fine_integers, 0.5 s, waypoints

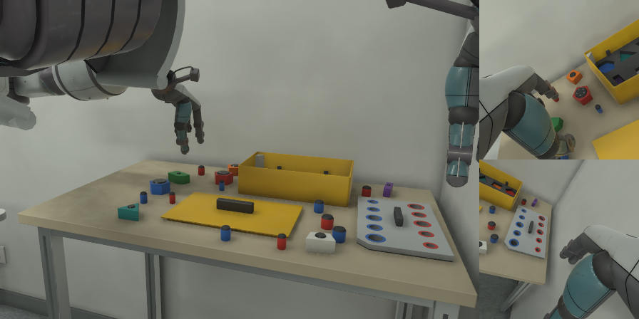R 444 -464 237, 0 0 -100, 100 0 0, 119, tips 21 -14 152, 30 130 154, 6 130 155. L 621 174 141, 4 1 -100, -94 -33 -4, 34, tips 28 -30 153, 30 -130 154, 8 -39 108. Base. Camera -99 -505 351, 79 56 -25, 58 -81 2
44393,-46396,23668,-22215,-22206,-40,11900,2128,-1356,15192,2994,12956,15361,574,13024,15452,62131,17432,14061,-25389,18027,-467,3378,2807,-3002,15339,2991,-12966,15358,769,-3875,10761,0,0,0

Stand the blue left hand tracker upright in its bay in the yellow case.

44393,-46384,23684,-22223,-22208,-13,11900,2124,-1353,15192,2996,12954,15362,572,13022,15453,56738,23705,7766,-26919,15280,-429,3494,2801,-3015,15339,2991,-12965,15358,780,-4213,9742,6,0,0
